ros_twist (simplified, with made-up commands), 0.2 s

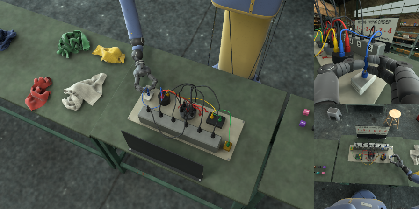R 685 -390 941, 77 63 -12, 63 -77 4, 5, tips 0 -16 159, 15 10 159, -15 11 160. Base. Camera 1499 219 2623, -39 -27 -88, -41 91 -9

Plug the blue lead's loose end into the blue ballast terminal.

twist: {linear: {x: 0.004, y: 0.006, z: -0.012}, angular: {x: 0.00, y: 0.00, z: 0.00}}
gripper: {position: 0.000}
thumb: {thumb_x: 0.000, thumb_y: 0.000, thumb_z: 0.000}
index: {index_x: 0.000, index_y: 0.000, index_z: 0.000}
middle: {middle_x: 0.000, middle_y: 0.000, middle_z: 0.000}
cmd_vel: {linear: {x: 0.000, y: 0.000}, angular: {z: 0.00}}
